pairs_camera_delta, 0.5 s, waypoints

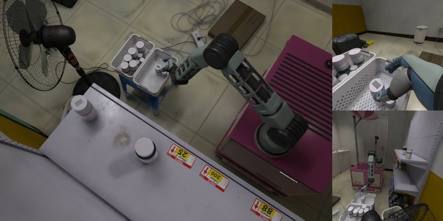R -19 -273 1637, -63 3 78, 33 -90 30, 57, tips 13 5 105, 20 74 105, 6 74 105, -8 34 56, -18 33 50. Camera 2000, -3 -31 -95

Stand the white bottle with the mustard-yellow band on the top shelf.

position x=-20 y=+4 z=+31 rotation rx=+0.6 ry=-0.2 rz=+0.0 grip=-1 thumb thumb_x=+0 thumb_y=+1 thumb_z=+0 index index_x=+0 index_y=-2 index_z=+0 middle middle_x=+0 middle_y=-2 middle_z=+0 ring ring_x=+0 ring_y=+0 ring_z=+0 little little_x=+0 little_y=+0 little_z=-1
